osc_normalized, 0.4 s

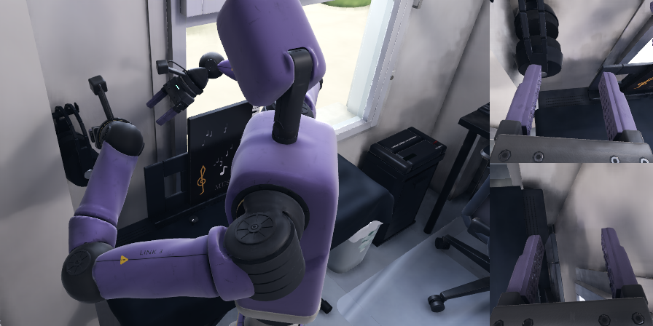R 348 -358 1063, 69 33 -64, 63 -71 31, 49. L 385 -162 1127, 51 -74 -44, -83 -56 0, 49. Camera 39 539 1634, 7 -79 -61, -99 -14 7

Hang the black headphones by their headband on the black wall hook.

done
